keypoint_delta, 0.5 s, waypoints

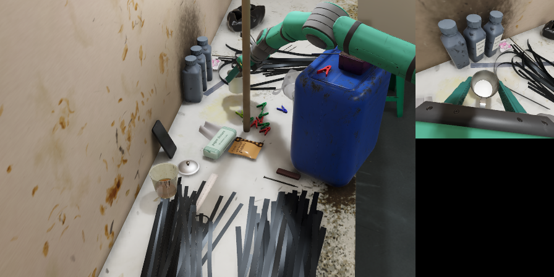R 60 1022 1658, -40 78 48, 78 1 63, 74. Camera 1141, -3 63 78, 100 5 0

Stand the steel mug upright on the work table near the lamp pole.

R500548501479500483519502516
